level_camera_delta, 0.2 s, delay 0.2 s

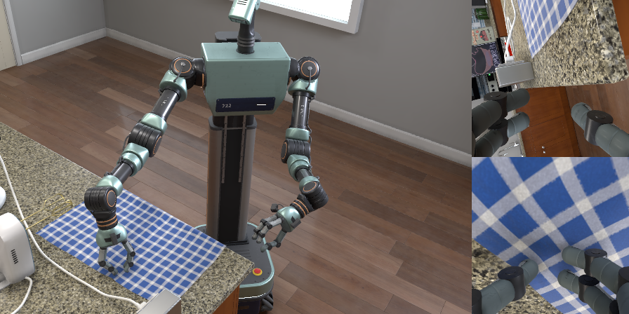R -289 1126 1025, 21 95 -23, 87 -7 49, 18, tips 0 -19 146, 12 18 147, -12 14 147. L 139 1062 1091, -73 40 -56, 41 91 11, 36, tips 0 27 145, 12 -26 147, -12 -26 147. Camera 2061, 3 56 83, 100 -6 0

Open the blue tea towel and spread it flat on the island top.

R500504500500500500484t500509500i500495500m500491500 L499500499500500500499t500501501i500500500m500500500
